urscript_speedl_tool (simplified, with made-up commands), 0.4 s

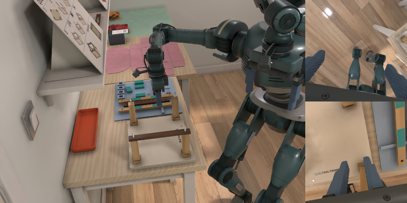R -32 712 1097, 0 100 -1, -10 1 100, 28. L 266 442 667, 0 100 0, -65 0 76, 110. Base. Camera 840, -4 55 84, 100 8 0

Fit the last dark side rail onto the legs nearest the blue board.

right: speedl(in_tool([-0.024, 0.237, 0.054, 0.00, 0.00, 0.00]), a=5)
right: rq_move(191)
left: speedl(in_tool([0.000, 0.000, 0.000, 0.00, 0.00, 0.00]), a=5)
left: rq_move(0)
set_base([0.000, 0.000, 0.000])
